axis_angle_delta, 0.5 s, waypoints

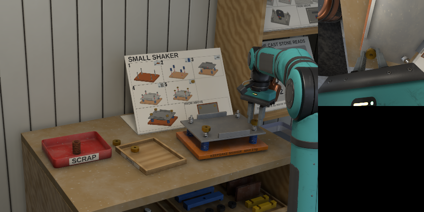R 546 -462 104, 0 0 -100, 100 8 0, 29. Camera -315 905 762, 65 -67 -36, -71 -71 3

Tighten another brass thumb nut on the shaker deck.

position: 0.0 0.0 0.0; rotation: 0.00 0.00 -1.00 69.4; gripper: 0.1
